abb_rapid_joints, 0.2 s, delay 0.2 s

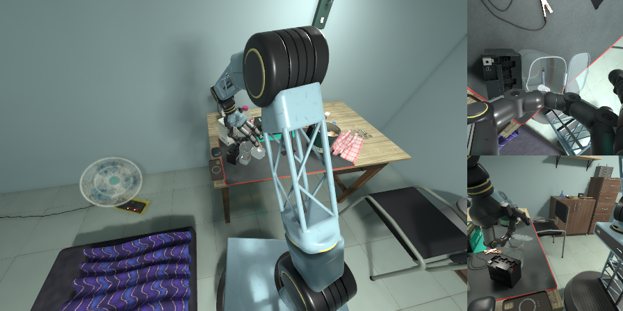R joints -27 31 -4 93 -15 74 144, 655 177 911, -17 -38 -91, -39 -82 42, 0, tips 0 -13 158, 30 94 176, 0 6 160, -30 95 176. Torso joints 346. Base. Head 2 48. Camera 20 207 1496, 67 2 -74, 3 -100 0
MoveAbsJ [-26.8,31.4,-4.3,93.4,-14.8,74.2,144.2], vmax, fine, tool0;
g_MoveTo 0.0;
Set_thumb [0.0,-12.5,157.8];
Set_index [30.3,94.4,175.9];
Set_middle [0.0,6.5,159.7];
Set_ring [-30.3,94.7,176.3];
Set_torso [346.2];
Set_base [0.0,0.0,0.0];
Set_head [1.9,48.1];

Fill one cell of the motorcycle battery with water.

MoveAbsJ [-27.0,34.7,-3.3,92.3,-17.2,75.4,146.5], vmax, fine, tool0;
Set_thumb [0.0,-8.7,155.5];
Set_index [30.3,95.2,176.1];
Set_middle [0.0,-0.5,155.6];
Set_base [-0.1,0.0,0.0];
Set_head [2.0,48.1];
